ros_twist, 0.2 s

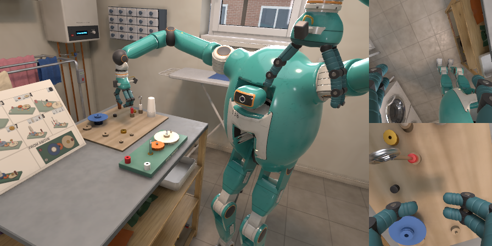R 384 -548 99, 0 2 -100, -10 99 2, 35, tips 0 -26 130, 12 25 131, -12 25 131. L 395 279 405, 0 0 -100, 0 -100 0, 126, tips 0 75 145, 12 -74 147, -12 -74 147. Base. Camera 899 482 540, -61 -67 -42, -76 65 5

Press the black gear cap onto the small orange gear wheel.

right_twist: {linear: {x: 0.037, y: -0.224, z: -0.024}, angular: {x: 0.00, y: 0.00, z: 0.00}}
right_gripper: {position: 0.034}
right_thumb: {thumb_x: 0.000, thumb_y: 0.000, thumb_z: 0.000}
right_index: {index_x: 0.000, index_y: 0.000, index_z: 0.000}
right_middle: {middle_x: 0.000, middle_y: 0.000, middle_z: 0.000}
left_twist: {linear: {x: 0.000, y: 0.000, z: 0.000}, angular: {x: 0.00, y: 0.00, z: 0.00}}
left_gripper: {position: 0.126}
left_thumb: {thumb_x: 0.000, thumb_y: 0.000, thumb_z: 0.000}
left_index: {index_x: 0.000, index_y: 0.000, index_z: 0.000}
left_middle: {middle_x: 0.000, middle_y: 0.000, middle_z: 0.000}
cmd_vel: {linear: {x: 0.000, y: 0.000}, angular: {z: 0.00}}
